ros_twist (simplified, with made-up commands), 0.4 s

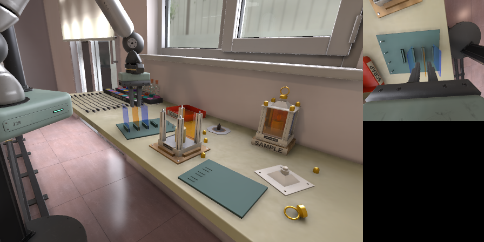R 348 283 852, 0 0 -100, -69 -72 0, 17. Base. Camera 715 -400 1052, -23 91 -33, 96 26 5

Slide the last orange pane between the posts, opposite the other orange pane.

twist: {linear: {x: 0.000, y: -0.001, z: -0.031}, angular: {x: 0.00, y: 0.00, z: 0.00}}
gripper: {position: 0.017}
cmd_vel: {linear: {x: 0.000, y: 0.000}, angular: {z: 0.000}}
